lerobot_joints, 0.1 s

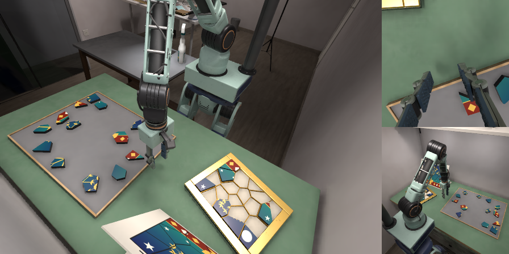R joints 10 41 22 112 -27 32 -54, 479 64 71, 0 1 -100, 100 -9 0, 48. Torso joints 405. Base. Camera 754 327 628, -62 -33 -71, -56 82 11
{"j1.pos": 10.2, "j2.pos": 41.0, "j3.pos": 22.2, "j4.pos": 112.0, "j5.pos": -27.1, "j6.pos": 31.9, "j7.pos": -54.3, "grip.pos": 35, "t1.pos": 405.3, "forward.pos": 0.0, "left.pos": 0.0, "turn_left.pos": 0.0}

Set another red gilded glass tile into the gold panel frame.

{"j1.pos": 16.4, "j2.pos": 42.2, "j3.pos": 22.0, "j4.pos": 110.4, "j5.pos": -28.1, "j6.pos": 32.5, "j7.pos": -60.8, "grip.pos": 35, "t1.pos": 405.3, "forward.pos": -0.1, "left.pos": 0.2, "turn_left.pos": 0.0}
